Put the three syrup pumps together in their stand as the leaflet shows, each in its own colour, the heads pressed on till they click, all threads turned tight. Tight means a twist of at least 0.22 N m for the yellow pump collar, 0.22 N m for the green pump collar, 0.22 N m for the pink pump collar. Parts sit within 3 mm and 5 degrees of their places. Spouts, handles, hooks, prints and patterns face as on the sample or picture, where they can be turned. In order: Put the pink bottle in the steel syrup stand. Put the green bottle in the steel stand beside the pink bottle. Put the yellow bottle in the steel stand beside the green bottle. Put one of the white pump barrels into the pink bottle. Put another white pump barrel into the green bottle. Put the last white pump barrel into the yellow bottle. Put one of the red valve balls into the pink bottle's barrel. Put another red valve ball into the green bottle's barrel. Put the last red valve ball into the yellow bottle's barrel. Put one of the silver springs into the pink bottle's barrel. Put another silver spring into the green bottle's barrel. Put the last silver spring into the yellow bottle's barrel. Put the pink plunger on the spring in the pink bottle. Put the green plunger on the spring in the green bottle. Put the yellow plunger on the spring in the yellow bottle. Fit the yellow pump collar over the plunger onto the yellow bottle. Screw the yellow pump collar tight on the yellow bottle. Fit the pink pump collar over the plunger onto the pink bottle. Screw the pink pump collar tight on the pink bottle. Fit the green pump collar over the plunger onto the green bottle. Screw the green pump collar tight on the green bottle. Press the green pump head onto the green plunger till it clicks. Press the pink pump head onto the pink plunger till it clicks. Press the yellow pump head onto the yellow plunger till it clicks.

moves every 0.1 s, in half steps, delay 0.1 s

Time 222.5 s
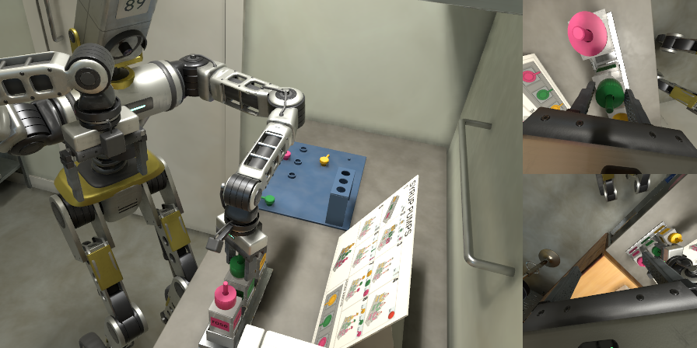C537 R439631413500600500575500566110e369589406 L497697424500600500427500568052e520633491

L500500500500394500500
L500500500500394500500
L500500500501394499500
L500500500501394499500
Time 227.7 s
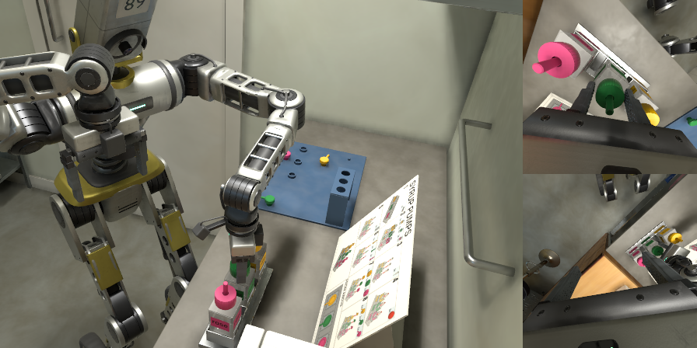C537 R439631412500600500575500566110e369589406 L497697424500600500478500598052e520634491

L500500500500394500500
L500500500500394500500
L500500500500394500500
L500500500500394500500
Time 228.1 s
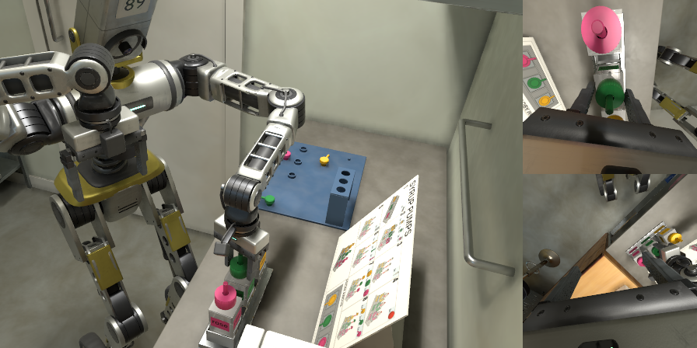C537 R439631413500600500575500566110e369589406 L497697424500600500415500553052e520633491

L500500500500394500500
L500500500500394500500
L500500500500394500500
L500500500500394500500
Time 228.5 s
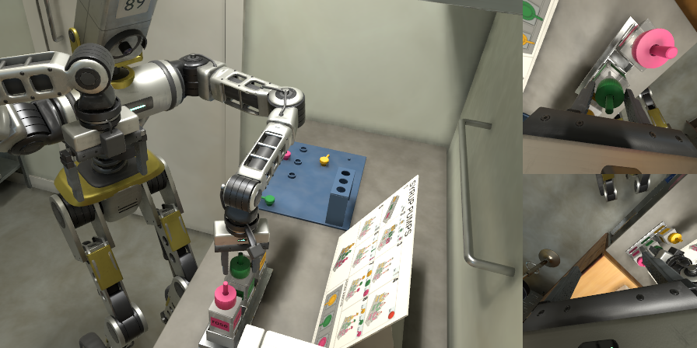C537 R439631413500600500575500566110e369589406 L497697424500600500403500478052e520633491

L500500500500394500500
L500500500500394500500
L500500500500394500500
L500500500500402500500
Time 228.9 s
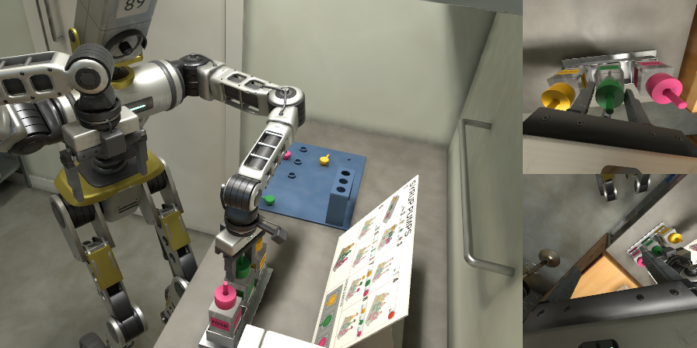C537 R439631413500600500575500566110e369589406 L497697424500600500447500415052e520633491

L500500500500438500500
L500500500500484500486
L500500500500538500500
L500500500500580500500
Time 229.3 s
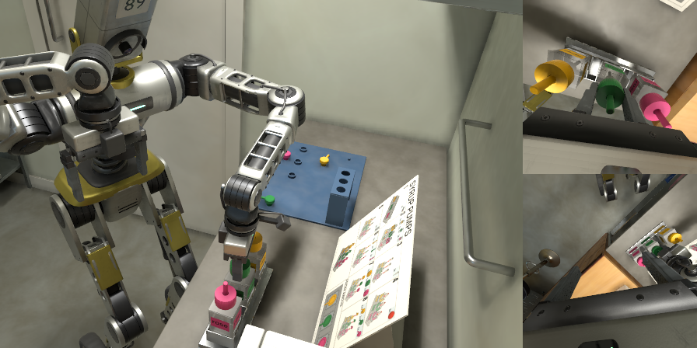C537 R439631413500600500575500566110e369589406 L497697424500600500477500403042e520632491

L500500500500600500500e500500500
L500500500500602500494
L500500500501602499500
L500500500501602499500
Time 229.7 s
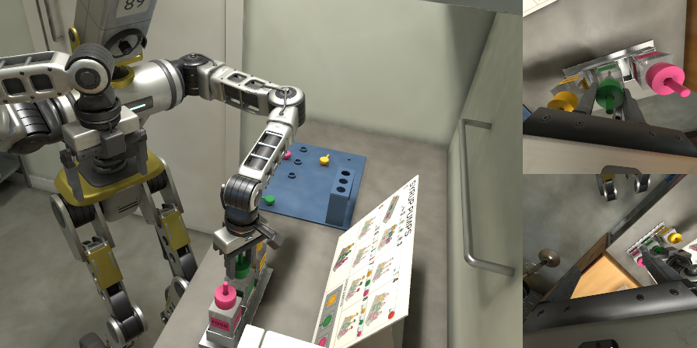C537 R439631413500600500575500566110e369589406 L497697424500600500419500442042e520633491

L500500500500602500500
L501500501500602500500
L500500500500602500500
L500500500500602500500
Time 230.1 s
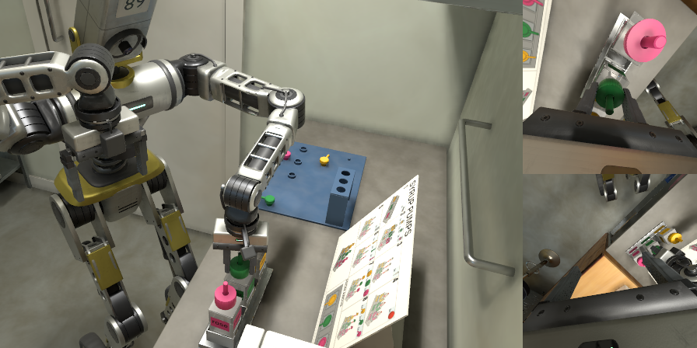C537 R439631413500600500575500566110e369589406 L497697424500600500401500514042e520634491

L500500500500602500500
L500500500500602500500
L500500500499602499500
L501500499499602499500
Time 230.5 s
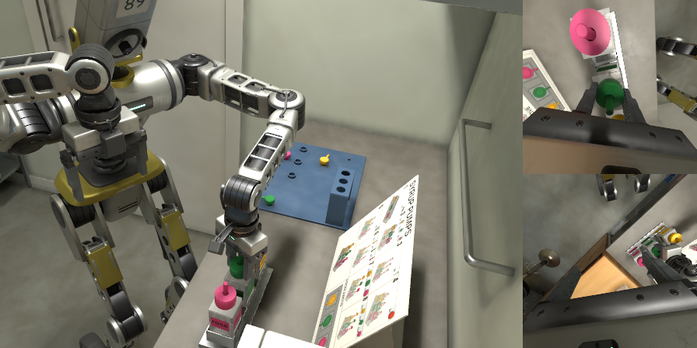C537 R439631413500600500575500566110e369589406 L497697424500600500438500578042e520635491

L501500499500602500500
L501500499500602500500
L500500500500602500500
L500500500500602500500e499494499
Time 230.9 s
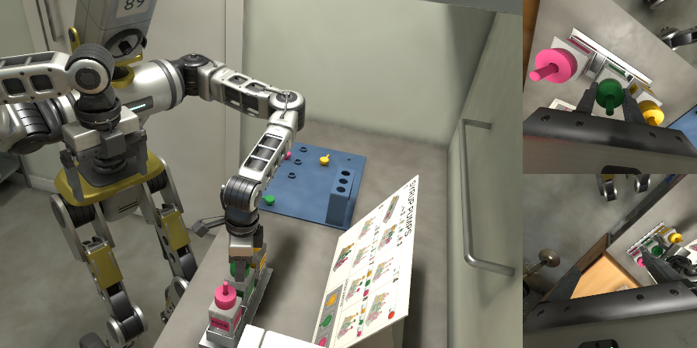C537 R439631413500600500575500566110e369589406 L497698424500600500508500600042e520635491

L500500500500602500500
L500500500499602499500
L500500500499598501500
L501500499500592500500
